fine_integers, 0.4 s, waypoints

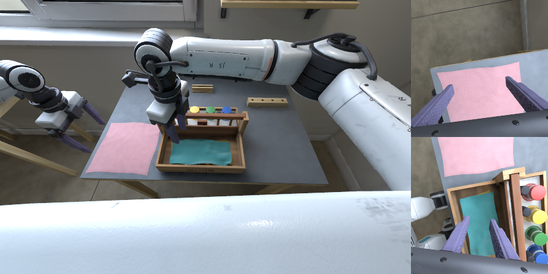R 399 79 152, 0 0 -100, 93 -37 -1, 46. L 447 429 83, 0 1 -100, 100 -7 0, 120. Base. Head -2 58. Camera 139 -2 541, 53 -2 -85, -3 -100 0
39888,7866,15190,-25986,-17548,2,4631,44673,42896,8289,-22981,-21326,-198,12026,0,0,0,-346,10140

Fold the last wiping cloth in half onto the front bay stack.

39824,8367,15179,-25906,-17660,0,4631,45238,42292,8298,-23132,-21149,-196,12026,0,1,223,-348,10139
